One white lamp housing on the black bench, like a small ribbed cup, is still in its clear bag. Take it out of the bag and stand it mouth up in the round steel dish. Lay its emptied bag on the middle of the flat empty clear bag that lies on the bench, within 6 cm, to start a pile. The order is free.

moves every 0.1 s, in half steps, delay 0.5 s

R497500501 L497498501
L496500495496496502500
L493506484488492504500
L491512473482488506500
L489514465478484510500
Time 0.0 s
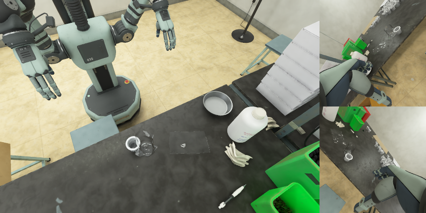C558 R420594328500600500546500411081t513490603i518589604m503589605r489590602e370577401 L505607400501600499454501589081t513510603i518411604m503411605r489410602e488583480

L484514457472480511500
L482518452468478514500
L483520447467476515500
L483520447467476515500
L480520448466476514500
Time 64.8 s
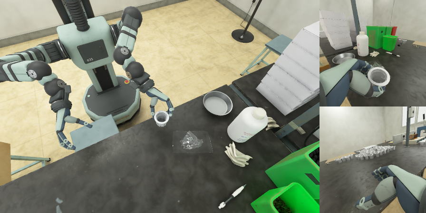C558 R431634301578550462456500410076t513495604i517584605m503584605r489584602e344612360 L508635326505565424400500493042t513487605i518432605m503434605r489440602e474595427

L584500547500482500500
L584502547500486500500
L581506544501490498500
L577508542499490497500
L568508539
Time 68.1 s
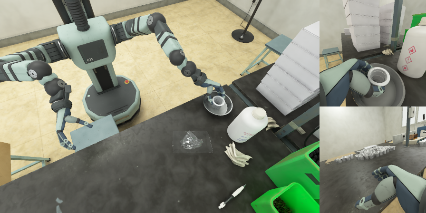C558 R432634301578550462456500410076t513495604i517584605m503584605r489584602e344612360 L569652354528564429407500464042t513487604i518432605m504434605r489440602e497608436

L497498501r500499500
L497496501i500499500m500499500r500498500
L498494503t499500500i500499500m500499500
L497486510t500503500i500497500m500497500r500496500
L494478517t500508500i500493500m500494500r500492500
L490470524t500510500i500491500m500491500r500486500
L488464528t500508500i500492500m500492500r500486500
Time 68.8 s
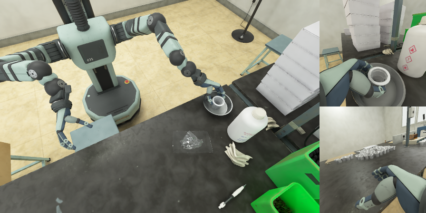C558 R432634301578550462456500410076t513495604i517584605m503584605r489584602e344612360 L569652354527565429407500464045t514489605i518430606m504433605r489439602e497608436

L487456532i500496500
L485450536i500500499e503474537
L483442539i500502500m500499500e501472540
L484438542e492470540
L484436542
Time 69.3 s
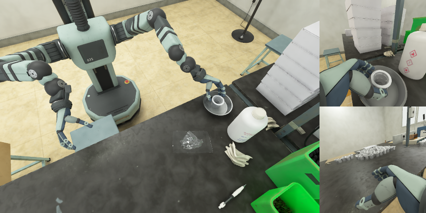C558 R432634301578550462456500410076t513495604i517584605m503584605r489584602e344612360 L567646358528564429407500464064t513498605i518421606m504424605r489425603e497603441

L483438539
L486446534
L489458526
L493474515
hold
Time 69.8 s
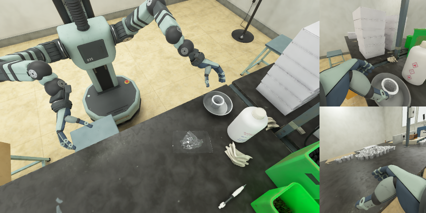C558 R432634301578550462456500410076t513495604i517584605m503584605r489584602e344612360 L563630369528564429407500464067t513500605i518421606m504422605r489421602e496594453

L499498502
hold
hold
hold
hold
